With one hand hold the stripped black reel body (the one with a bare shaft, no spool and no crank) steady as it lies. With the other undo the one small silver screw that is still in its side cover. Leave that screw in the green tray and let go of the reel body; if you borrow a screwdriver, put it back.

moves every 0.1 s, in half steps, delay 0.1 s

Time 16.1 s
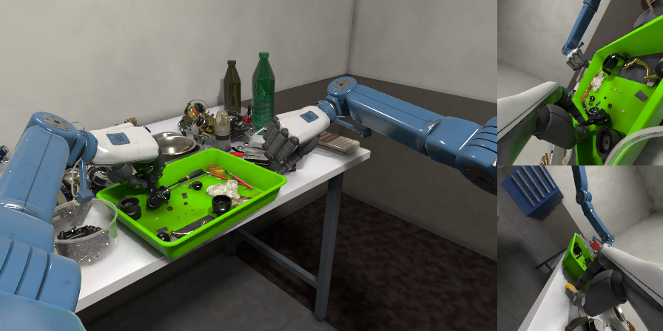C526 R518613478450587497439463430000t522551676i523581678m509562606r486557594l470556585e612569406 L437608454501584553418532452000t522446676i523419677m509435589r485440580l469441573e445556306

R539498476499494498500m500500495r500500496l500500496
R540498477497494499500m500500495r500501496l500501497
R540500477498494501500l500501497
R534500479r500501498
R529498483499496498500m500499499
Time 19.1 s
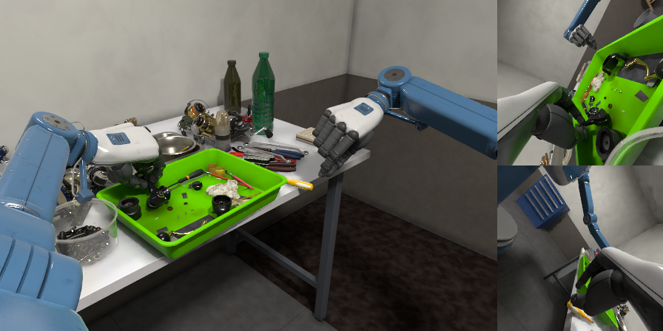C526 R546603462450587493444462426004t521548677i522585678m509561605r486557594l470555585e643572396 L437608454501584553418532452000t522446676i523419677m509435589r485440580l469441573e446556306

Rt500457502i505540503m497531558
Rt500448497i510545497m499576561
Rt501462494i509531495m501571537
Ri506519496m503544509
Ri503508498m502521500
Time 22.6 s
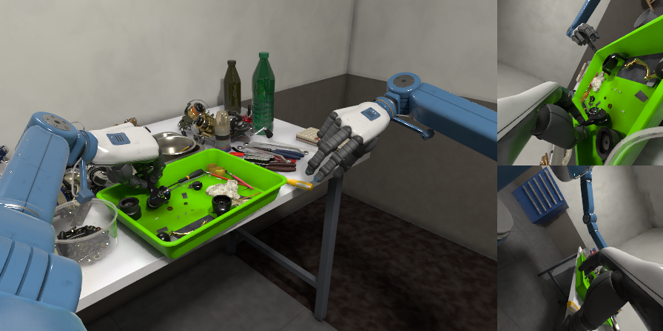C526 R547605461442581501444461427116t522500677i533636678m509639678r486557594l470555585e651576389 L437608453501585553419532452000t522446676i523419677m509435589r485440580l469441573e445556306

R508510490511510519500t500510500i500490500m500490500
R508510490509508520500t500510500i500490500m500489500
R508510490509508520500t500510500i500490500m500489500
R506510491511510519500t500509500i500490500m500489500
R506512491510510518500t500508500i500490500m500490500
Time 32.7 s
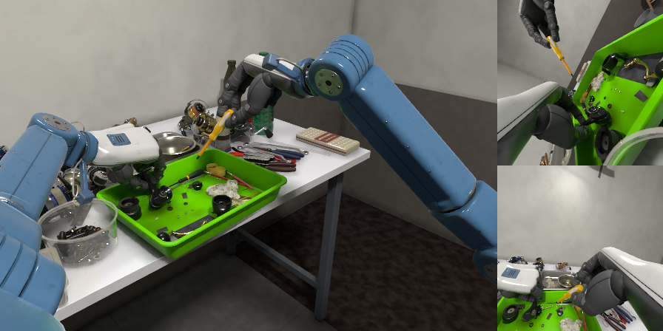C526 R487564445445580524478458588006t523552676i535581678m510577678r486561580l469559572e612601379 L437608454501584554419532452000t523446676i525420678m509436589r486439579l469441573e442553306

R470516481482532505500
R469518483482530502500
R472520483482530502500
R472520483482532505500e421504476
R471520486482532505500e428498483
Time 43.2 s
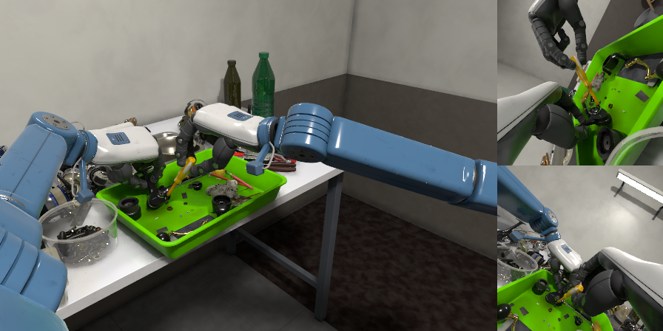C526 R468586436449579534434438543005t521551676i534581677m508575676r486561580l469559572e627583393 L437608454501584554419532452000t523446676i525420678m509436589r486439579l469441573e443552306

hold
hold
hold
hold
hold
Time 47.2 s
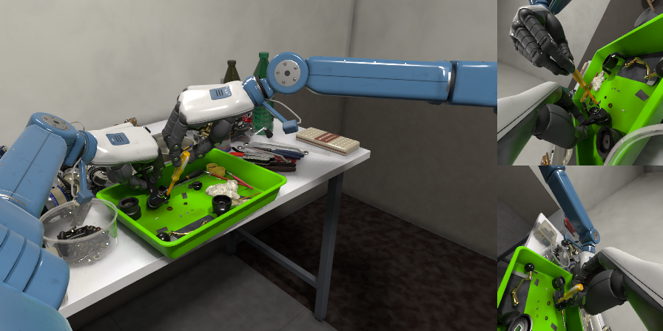C526 R464584440455586523414465462000t518555675i534581678m509570675r486561580l469559572e622541416 L437608454501584554419532452000t524447676i525420678m509436589r486439579l469441573e443552306

R497510499510478493500
R494508499510478493500
R496510501510478493500
R496510501510478493500
R497508499510478493500
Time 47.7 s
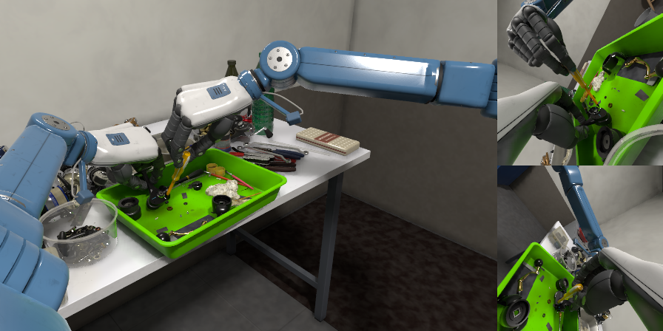C526 R464584440454586521422473444000t519555675i534581678m509569674r486561580l469559572e618542417 L437608454501584554419532452000t524447676i525420678m509436589r486439579l469441573e443552306

R496508501512478492500t511520493i495480492
R497510499513476494500
R497510499513474494500
R496508501513472491500
R494508499515470490500
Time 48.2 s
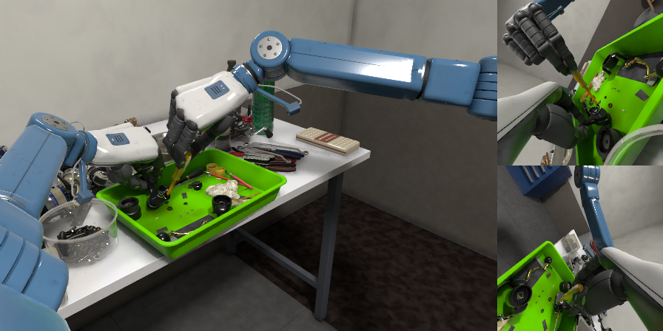C526 R464584440454587520438485423000t519554675i533581678m509569674r486561580l469559572e610542417 L437608454501584554419532452000t524447676i525420678m509436589r486439579l469441573e443552306

R494508502515468490500
R496508501515468490500
R497508502515466490500
R494508499517466489500
R494508499517468489500
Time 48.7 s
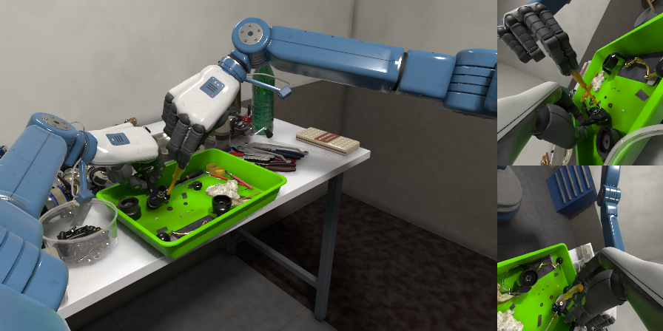C526 R464584440455587518461499408000t520554675i533581678m509569674r486561580l469559572e601540418 L437608454501584554419532452000t524447676i525420678m509436589r486439579l469441573e443552306

R493508497515472490500
R496508501510480493500
R497510499505490497500
hold
hold
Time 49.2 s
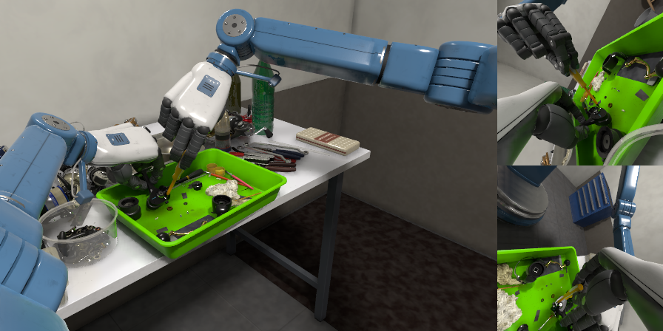C526 R464584440456588518478509403000t520554675i533581678m509569674r486561580l469559572e593537418 L437608454501584554419532452000t524447676i525420677m509436589r486439579l469441573e443552306

R497508499t511520493i497480492
hold
hold
R494508499505494497500
R495510496509486496500
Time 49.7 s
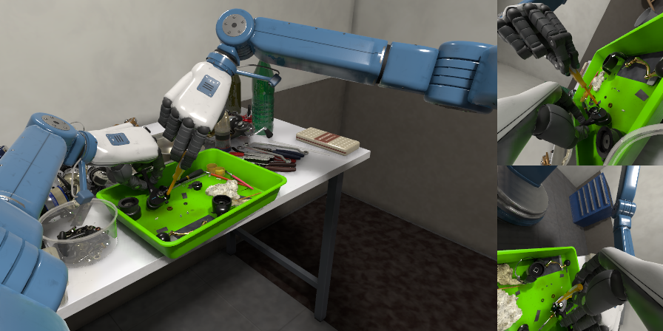C526 R464584440456588518480510403000t521554676i533581678m508568674r486561580l469559572e592537418 L437608454501584554419532452000t524447676i525420678m509436589r486439579l469441573e443552306

R495508496513476494500
R496508498516470492500
R496510498519468492500
R497510495519468492500
R498510494520468491500
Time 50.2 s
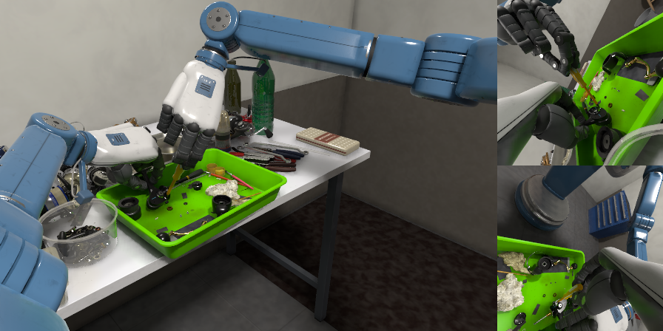C526 R464584439456588519504523403000t521554676i533581678m508568674r486561580l469559572e586534418 L437608454501584554419532452000t524447676i525420678m509436589r486439579l469441573e443552306

R498510494520468491500
R497510492520468491500
R499510496519468492500
R496508498518468490500
R497508495519468489500
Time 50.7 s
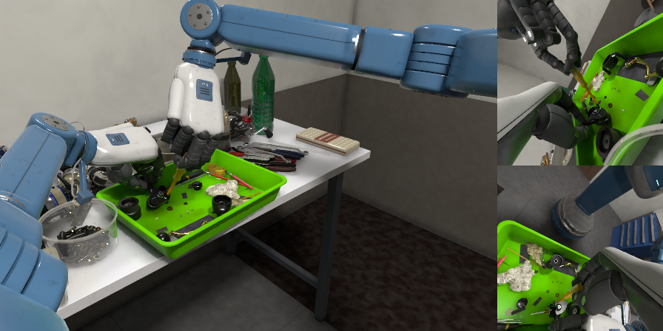C526 R464584439456587521537539415000t521554676i533581678m508568674r486561580l469559572e579529418 L437608454501584554419532452000t524447676i525420678m509436589r486439579l469441573e443552306

R496508493519468489500
R499508498518468490500
R497508499518468490500
R495508496518468488500
R494508495519468489500
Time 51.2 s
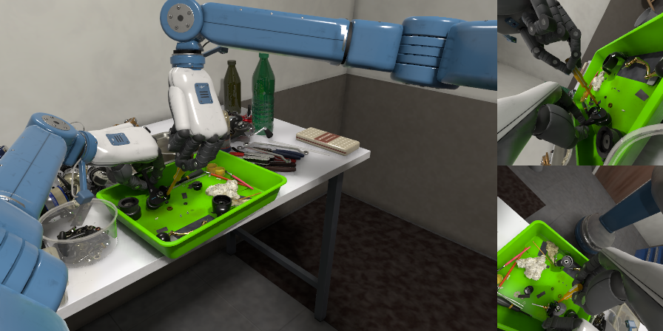C526 R464585438457588522560546435000t521554676i533581678m508568674r486561580l469559572e575526417 L437608454501584554419532452000t524447676i525420677m509436589r486439579l469441573e443552306

R496508498518468490500
R499508498518468490500
R499508498518468490500
R496508498518468490500
R494506499517468489500
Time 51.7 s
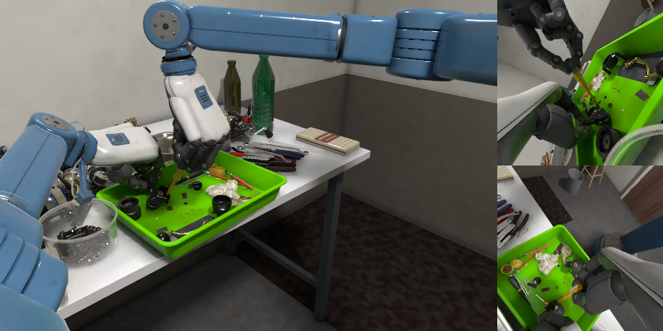C526 R465585438458587524581548467000t521554676i533581678m508568674r486561580l469559572e571522417 L437608454501584554419532452000t524447676i525420677m509436589r486439579l469441573e443552306

R495506496513476491500 Lt507476491
R496506498508486494500
R496508498505494497500
hold
hold
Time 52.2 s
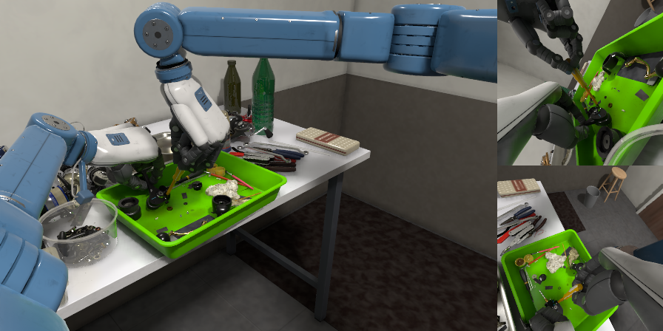C526 R465585438459588525587546481000t521554676i533581678m508568674r486561580l469559572e570521417 L437608454501584554419532452000t524447676i525420677m509436589r486439579l469441573e443552306

hold
hold
hold
hold
hold
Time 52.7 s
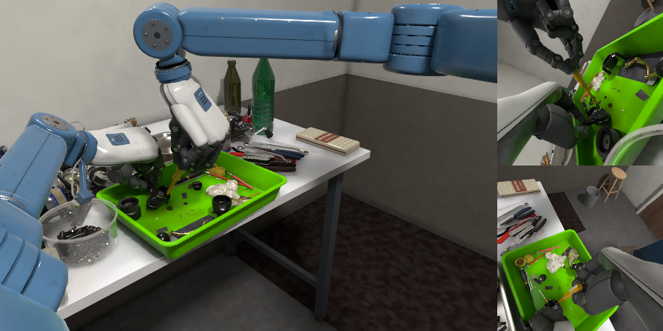C526 R465585438459588525587546481000t521554676i533581678m508568674r486561580l469559572e570521417 L437608454501584554419532452000t524447676i525420678m509436589r486439579l469441573e443552306

R499500498e496498498
R502496496e500486500
R505490494e498480501
R507488493e503484501
R504488495e494490499
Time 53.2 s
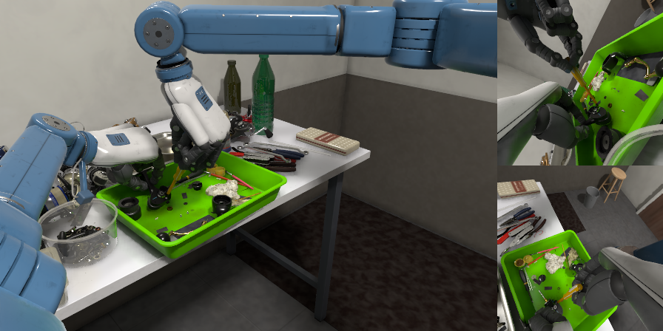C526 R465584437459588525587546481000t521554676i533581678m508568674r486561580l469559572e571518417 L437608454501584554419532452000t525447676i525420677m509436589r486439579l469441573e443552306

Re494496499
L501508494
hold
hold
R501498497
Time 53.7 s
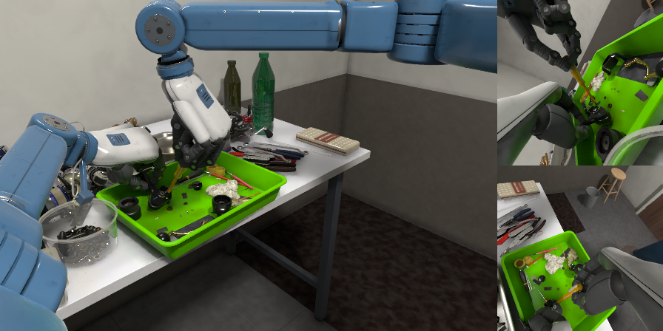C526 R466583437459588525587546481000t521554676i533582678m508568673r486561580l469559572e571516417 L437608454501584554419532452000t525447676i525420677m509436589r486439579l469441573e443552306

R502498496497506502500
R503496498486528507500
R503496498473552514500 L503510493
R503496501461572521500
R502496503455584526500e531542506
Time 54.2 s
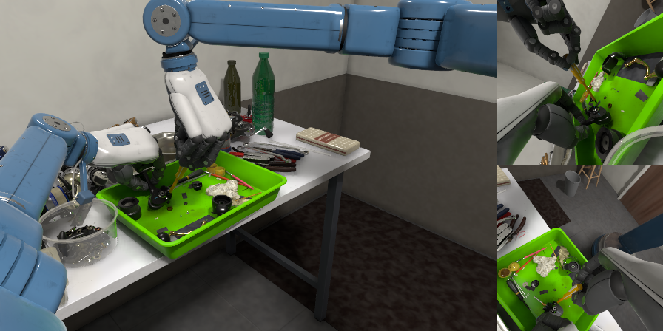C526 R466583436459588524574547453000t521554676i533582678m508567673r486561580l469559572e572518417 L437608454501584554419532452000t525447676i525420677m509436589r486439579l469441573e443552306

R502496506450590527500 L501508494
R498494508448592526500e552548506
R497492507449592525500
R498492508449592525500e577550503
R500494507450592527500e592552500
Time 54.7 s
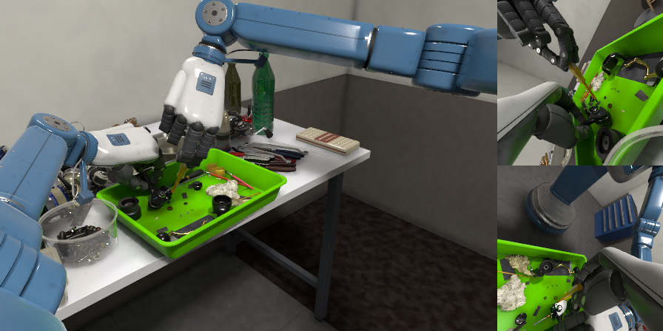C526 R465582438459589519489516402000t521554676i534582678m508567673r486561580l469559572e591532419 L437608454501584554419532452000t525447676i525420677m509436589r486439579l469441573e443553306

R501494509452590525500
R502494506455584523500
R502494503461578521500e590532490
R503496501467570520500
R504498499472562519500
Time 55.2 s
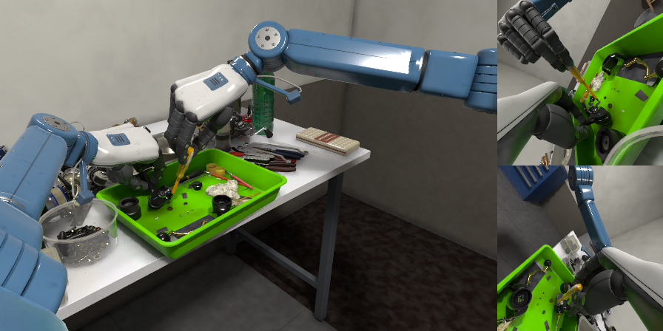C526 R465581440458589517424476439000t521554676i534582678m508567673r486561580l469559572e615540418 L437608454501584554419532452000t525447676i525420677m509436589r486439579l469441573e443553306

R503500498478552517500e556496493
R503498498481544515500
R504496495483540514500
R505500494485536513500 L503510493
R501498494485534510500e517512493
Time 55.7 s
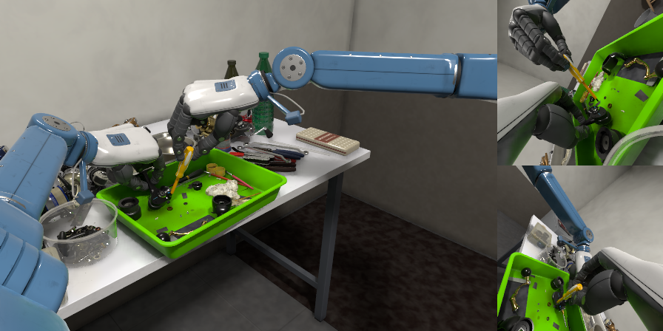C526 R466581440455588519411458481000t522554676i534582678m508567673r486561580l469559572e627537416 L437608454501584554419532452000t525447676i525420677m509436589r486439579l469441573e443553306

R500498493487532509500e509536489
R501498494487532509500
R503500493487536509500e504564481
R502498496485538510500
R499500496484540508500
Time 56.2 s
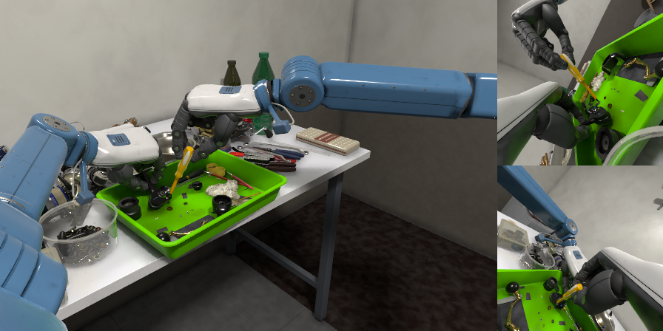C526 R467582439454587520414451517000t522554676i534582678m508567673r486561580l469559572e630549412 L437608454501584554419532452000t525447676i525420678m509436589r486439579l469441573e443553306

R499500496481548511500
R501500494477556513500t509519494
R503502493472570516500
R503500493466582518500
R502502492463588520500e392604445
